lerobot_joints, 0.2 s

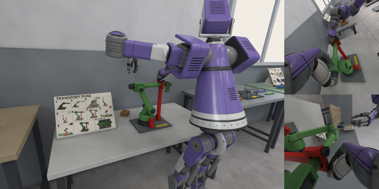R joints 58 29 -48 113 47 -62 -46, 506 7 386, 71 3 -70, -4 100 0, 12, tips 10 26 125, 16 61 124, 6 45 63, -11 43 56. L joints 122 76 -101 102 119 -70 -41, 414 295 473, -1 3 -100, -43 90 3, 38, tips 15 -20 124, 24 -73 125, 6 -73 125, -10 -40 66. Torso joints 525. Base. Camera -557 675 614, 86 -42 -29, -42 -91 4
{"right_j1.pos": 57.5, "right_j2.pos": 29.1, "right_j3.pos": -48.4, "right_j4.pos": 112.7, "right_j5.pos": 46.6, "right_j6.pos": -62.0, "right_j7.pos": -45.8, "right_grip.pos": 12, "right_thumb_x.pos": 10.5, "right_thumb_y.pos": 26.4, "right_thumb_z.pos": 124.5, "right_index_x.pos": 15.9, "right_index_y.pos": 61.3, "right_index_z.pos": 124.5, "right_middle_x.pos": 6.4, "right_middle_y.pos": 44.7, "right_middle_z.pos": 62.9, "right_ring_x.pos": -10.7, "right_ring_y.pos": 42.9, "right_ring_z.pos": 55.6, "left_j1.pos": 121.5, "left_j2.pos": 76.0, "left_j3.pos": -101.3, "left_j4.pos": 102.1, "left_j5.pos": 119.0, "left_j6.pos": -70.2, "left_j7.pos": -41.0, "left_grip.pos": 40, "left_thumb_x.pos": 15.2, "left_thumb_y.pos": -20.3, "left_thumb_z.pos": 124.4, "left_index_x.pos": 23.9, "left_index_y.pos": -73.4, "left_index_z.pos": 125.3, "left_middle_x.pos": 6.3, "left_middle_y.pos": -73.1, "left_middle_z.pos": 125.0, "left_ring_x.pos": -9.8, "left_ring_y.pos": -40.0, "left_ring_z.pos": 65.7, "t1.pos": 525.1, "forward.pos": 0.0, "left.pos": 0.0, "turn_left.pos": 0.0}

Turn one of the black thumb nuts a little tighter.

{"right_j1.pos": 57.2, "right_j2.pos": 28.4, "right_j3.pos": -48.3, "right_j4.pos": 113.3, "right_j5.pos": 43.5, "right_j6.pos": -63.3, "right_j7.pos": -42.8, "right_grip.pos": 0, "right_thumb_x.pos": 22.0, "right_thumb_y.pos": 69.4, "right_thumb_z.pos": 104.5, "right_index_x.pos": 23.2, "right_index_y.pos": 25.3, "right_index_z.pos": 105.5, "right_middle_x.pos": 6.3, "right_middle_y.pos": 44.9, "right_middle_z.pos": 62.9, "right_ring_x.pos": -10.8, "right_ring_y.pos": 43.0, "right_ring_z.pos": 55.6, "left_j1.pos": 121.5, "left_j2.pos": 75.9, "left_j3.pos": -101.3, "left_j4.pos": 102.1, "left_j5.pos": 119.0, "left_j6.pos": -70.1, "left_j7.pos": -40.9, "left_grip.pos": 39, "left_thumb_x.pos": 15.0, "left_thumb_y.pos": -20.4, "left_thumb_z.pos": 124.4, "left_index_x.pos": 23.8, "left_index_y.pos": -72.6, "left_index_z.pos": 125.3, "left_middle_x.pos": 6.3, "left_middle_y.pos": -73.2, "left_middle_z.pos": 125.0, "left_ring_x.pos": -9.8, "left_ring_y.pos": -40.0, "left_ring_z.pos": 65.5, "t1.pos": 525.3, "forward.pos": 0.1, "left.pos": 0.2, "turn_left.pos": 0.0}
